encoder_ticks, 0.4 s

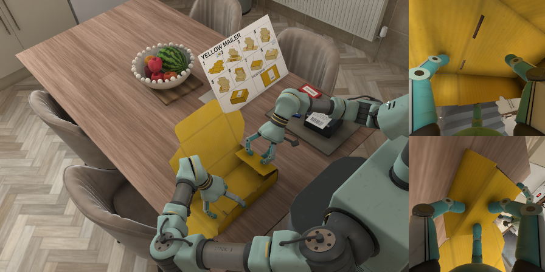R joints 44 34 -50 101 -125 89 112, 471 -65 85, -1 64 -77, -1 77 64, 46, tips 0 -32 133, 26 15 132, -27 16 133. L joints 64 37 -81 92 -114 94 -15, 441 125 41, -27 -33 -90, 80 -61 -2, 113, tips 0 65 147, 55 -32 147, -57 -31 147. Torso joints 360. Base. Camera -47 526 1127, 54 -38 -75, -66 -75 -9
2552,2436,1485,3198,626,3063,3317,46,0,-32,133,26,15,132,-27,16,133,2777,2469,1130,3094,754,3112,1881,113,0,65,147,55,-32,147,-57,-31,147,360,0,0,2048

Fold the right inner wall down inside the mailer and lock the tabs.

2552,2424,1477,3191,616,3060,3322,53,0,-32,133,31,18,136,-32,18,136,2761,2472,1138,3077,767,3097,1860,124,0,64,146,79,-35,142,-54,-26,147,359,0,0,2048
